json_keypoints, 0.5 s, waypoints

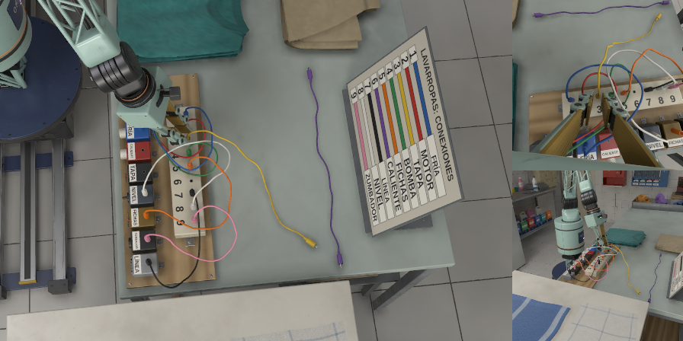R 600 -553 94, 34 -7 -94, -27 -96 -3, 20. Base. Camera 645 -1232 1686, 7 33 -94, 99 -11 4
{"arm": {"points": [558.7, -544.8, 205.9, 605.2, -533.9, 94.0, 594.4, -572.7, 93.0]}, "base": [0.0, 0.0, 0.000]}

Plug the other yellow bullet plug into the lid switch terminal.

{"arm": {"points": [581.6, -548.9, 278.5, 618.0, -548.4, 162.4, 615.1, -588.2, 168.3]}, "base": [0.0, -0.1, 0.000]}
